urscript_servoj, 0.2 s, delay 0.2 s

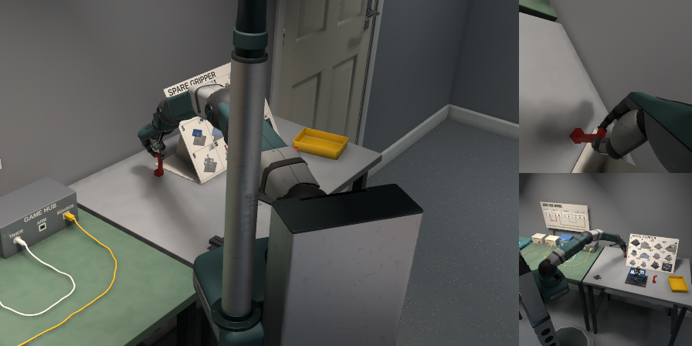R joints -9 70 49 19 -34, 843 115 73, 22 -30 -93, 82 57 1, 10, tips 15 29 124, 16 63 125, 6 44 70. Torso joints 697. Base. Camera -911 489 1017, 81 -33 -49, -34 -94 6
servoj([-0.1535, 1.2261, 0.8505, 0.3230, -0.5866])
rq_move(229)
set_thumb([0.015, 0.029, 0.124])
set_index([0.016, 0.063, 0.125])
set_middle([0.006, 0.044, 0.070])
set_torso([0.697])
set_base([0.000, 0.000, 0.0000])

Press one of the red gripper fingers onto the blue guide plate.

servoj([-0.1541, 1.1925, 0.8590, 0.3485, -0.5864])
rq_move(255)
set_thumb([0.016, 0.041, 0.120])
set_index([0.017, 0.051, 0.122])
set_middle([0.006, 0.044, 0.066])
set_base([0.000, 0.000, 0.0004])
